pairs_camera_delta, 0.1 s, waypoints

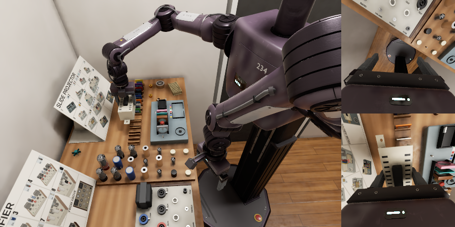R -225 -54 1054, 4 68 73, 100 -6 0, 70. L 136 206 716, 5 69 72, -47 -63 62, 110. Base. Camera 864, -4 -69 -73

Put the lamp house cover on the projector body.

R: position x=+92 y=+6 z=-41 rotation rx=-0.2 ry=+0.1 rz=-0.3 grip=-12 | L: position x=+0 y=+0 z=+0 rotation rx=+0.1 ry=+0.5 rz=+0.7
